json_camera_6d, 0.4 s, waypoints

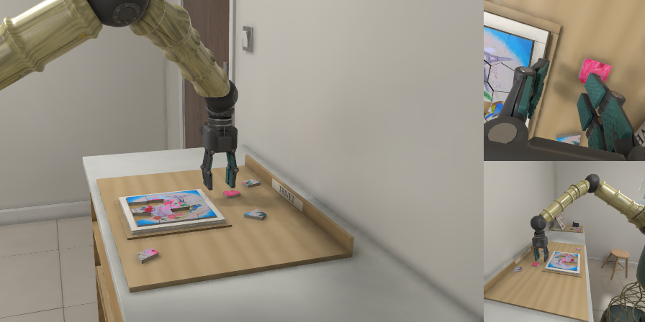R -60 51 1450, -3 96 29, 94 -7 32, 50. Camera 1342, 2 -96 -29
{"arm": {"position": [-0.060, 0.051, 1.450], "rotation": [-0.331, -0.282, 0.901, 0.943, -0.071, 0.324], "gripper": 0.050}}

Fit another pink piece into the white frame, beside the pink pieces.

{"arm": {"position": [-0.027, 0.049, 1.483], "rotation": [-0.375, -0.277, 0.885, 0.927, -0.093, 0.364], "gripper": 0.050}}
